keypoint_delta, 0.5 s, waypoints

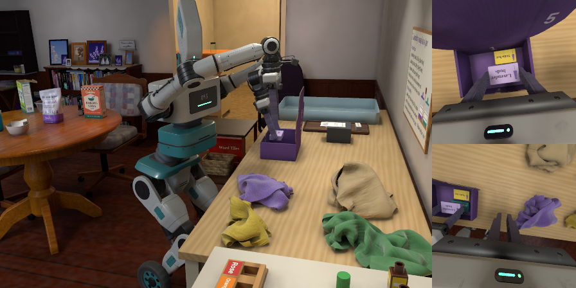R 210 377 1466, 9 100 -2, -29 0 -96, 16. L 249 515 1701, 33 94 -10, -29 0 -96, 83. Base. Camera 609, -1 31 95, 100 3 0

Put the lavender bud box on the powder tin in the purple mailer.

R500500500 L500548500502500504499500496 B500500500
